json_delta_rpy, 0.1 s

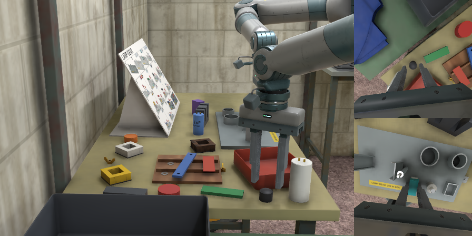R 412 -130 31, -4 1 -100, 4 -100 -1, 26. L 480 370 50, 0 0 -100, 86 -50 0, 45. Base. Camera 645 1239 454, 4 -96 -29, -100 -4 0

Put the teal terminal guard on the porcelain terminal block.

{"right": {"position": {"x": 0.4, "y": 0.0, "z": 5.4}, "grip": 0.13}}
